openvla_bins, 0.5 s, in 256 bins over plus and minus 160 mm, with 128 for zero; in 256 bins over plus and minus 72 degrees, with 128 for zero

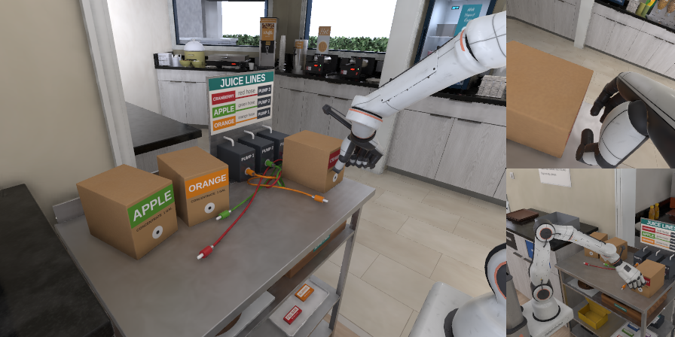R 308 2 962, -24 76 61, 72 -29 63, 16, tips 25 40 155, 24 93 156, 9 62 106, -14 57 94, -30 56 85. Base. Camera 504, 2 -90 -44

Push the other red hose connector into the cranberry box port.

78 183 91 127 130 127 23 127 130 127 128 127 128 128 128 128 128 128 128 128 128 128 128 128 128
